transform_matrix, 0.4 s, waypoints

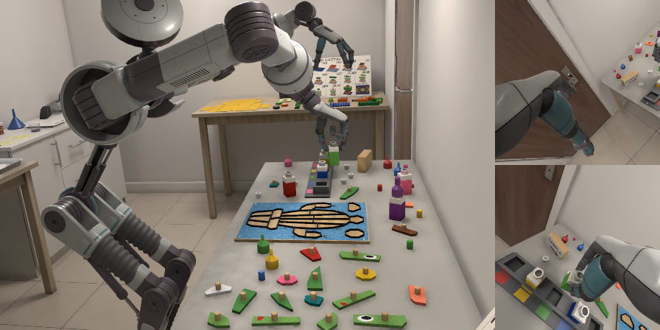R 711 192 121, 0 1 -100, 98 19 0, 16, tips 22 32 153, 23 81 155, 9 55 79. L 698 636 356, 0 0 -100, -96 30 0, 119, tips 22 14 152, 30 -130 154, 6 -130 154. Base. Camera 766 -1417 557, -21 93 -29, 98 20 -8
right matrix: -0.189 0.982 -0.004 0.711 0.982 0.189 0.010 0.192 0.011 -0.002 -1.000 0.121; gripper: 0.016; thumb: 0.022 0.032 0.153; index: 0.023 0.081 0.155; middle: 0.009 0.055 0.079
left matrix: -0.295 -0.955 0.003 0.698 -0.955 0.295 0.001 0.636 -0.002 -0.003 -1.000 0.356; gripper: 0.119; thumb: 0.022 0.014 0.152; index: 0.030 -0.130 0.154; middle: 0.006 -0.130 0.154
base: 0.000 0.000 0.000

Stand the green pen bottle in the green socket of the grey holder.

right matrix: -0.033 0.999 -0.006 0.672 0.999 0.033 0.004 0.200 0.004 -0.006 -1.000 0.113; gripper: 0.001; thumb: 0.023 0.043 0.151; index: 0.024 0.071 0.152
left matrix: -0.295 -0.955 0.001 0.698 -0.955 0.295 -0.004 0.635 0.003 -0.002 -1.000 0.355
